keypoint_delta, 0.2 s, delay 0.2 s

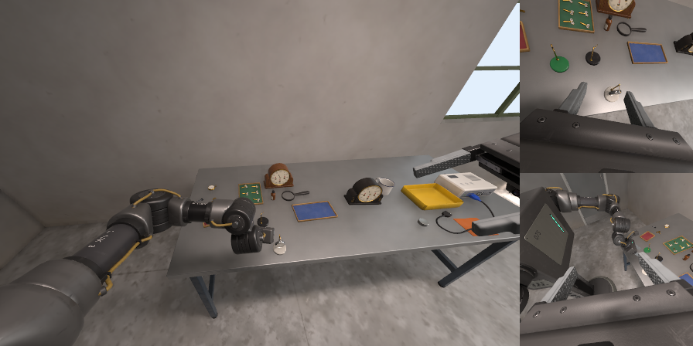R 285 180 191, -85 52 8, 10 1 100, 110. L 13 592 415, 23 72 65, 97 -13 -20, 67. Base. Camera 788, 0 60 80, 100 0 0

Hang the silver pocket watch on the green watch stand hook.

R501500500500501500499500500 L595583492448518519443497484 B500500500
